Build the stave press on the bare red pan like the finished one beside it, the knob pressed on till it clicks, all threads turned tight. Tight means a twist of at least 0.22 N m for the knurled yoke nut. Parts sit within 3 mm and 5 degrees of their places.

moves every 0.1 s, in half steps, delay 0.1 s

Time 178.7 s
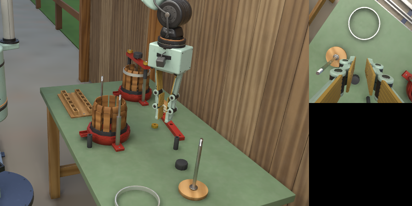C525 R523640523501600499417501556025e431499573

R468562451500500500540
R461574441500500500540
R455582432500500500540
R455586432500500500540
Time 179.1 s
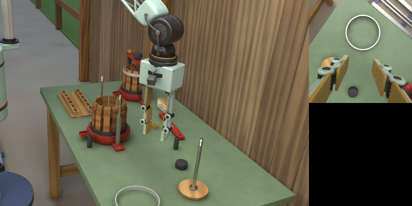C525 R516654512500600500417500556063e431505566

R459592438500500500540
R466598447498500500540
R477608464498500500540
R488614481498500500540
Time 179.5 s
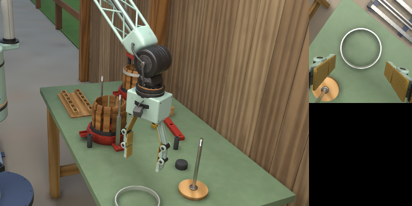C525 R508675500500600501417499556121e431517554

R497616492496500500540
R500608500496500498533
R502582502
R502556502
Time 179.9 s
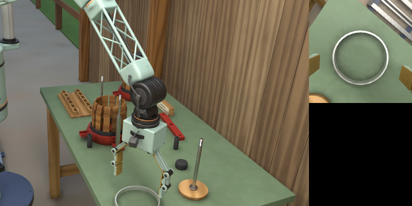C525 R507699498500600501417499556175e436533549

R500526502
hold
hold
R500500500
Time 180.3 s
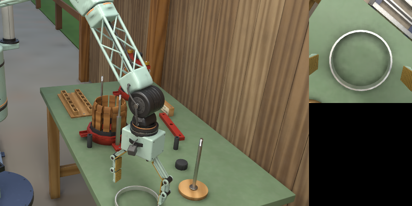C525 R507704498500600500417500556175e437537548

hold
hold
R500520500
R500542500
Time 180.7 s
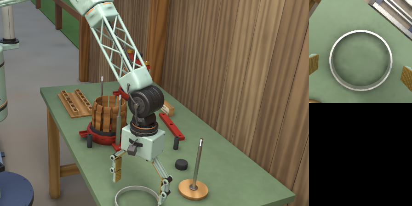C525 R507704498501600500417501556175e437537548

R500552500
R500540500500500500460
R500520500
hold
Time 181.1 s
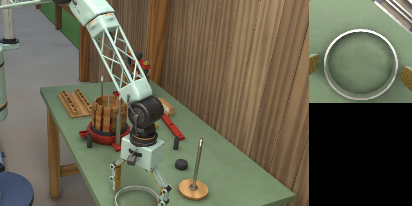C525 R507713498500600500417500556175e439544547

R500500500
hold
R500500500
R500496500
R500474500
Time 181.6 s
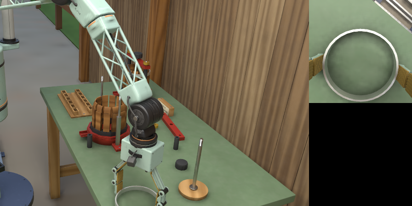C525 R507714498500600500417500556156e440545546

R500446500
R500408500
R500388500
R500374500
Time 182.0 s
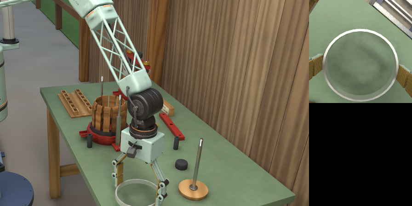C525 R507703498501600499417501556156e437536548

R500374500
R498376506
R495380516
R486398547
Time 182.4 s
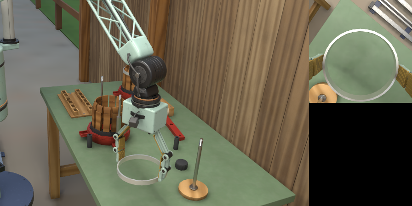C525 R506674499501600499417501556156e429513554

R476420578
R468446602
R465462614
R464472617
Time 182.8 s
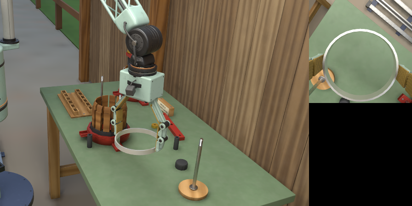C525 R502659513502600498417503556156e425498564

R462472617
R462472617
R464474617
R464472617
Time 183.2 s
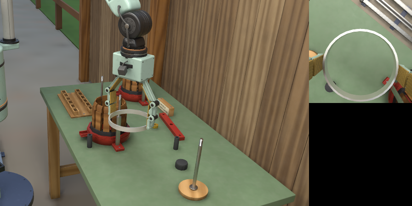C525 R494653538502600498418503556156e421484579

R462472617
R463472615
R465474616
R464474617
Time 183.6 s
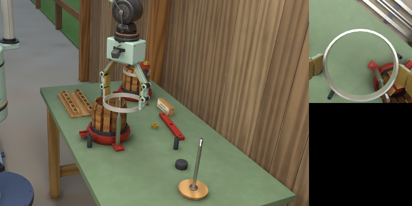C525 R486648563502600498418503556156e416472594

R462474617
R464472617
R464472617
R464480619
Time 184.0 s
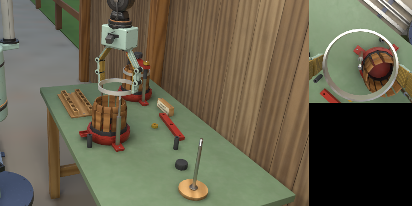C525 R477641591501600498418502557156e408460613

R465494614
R473538586
R483584555
R494614526
